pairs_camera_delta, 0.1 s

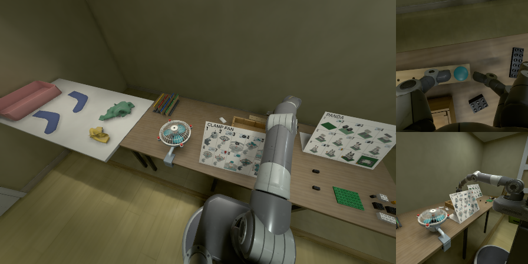R 632 -101 1072, 22 26 94, 86 40 -31, 45, tips 0 -35 158, 30 124 157, 0 33 160, -30 125 157. Base. Camera 850, 0 -61 -79

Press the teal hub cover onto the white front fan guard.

position x=-1 y=+2 z=+4 grip=-1 thumb thumb_x=+0 thumb_y=+0 thumb_z=+0 index index_x=+0 index_y=+0 index_z=+0 middle middle_x=+0 middle_y=+0 middle_z=+0 ring ring_x=+0 ring_y=+0 ring_z=+0 | base forward=+0 left=+0 turn_left=+0.0
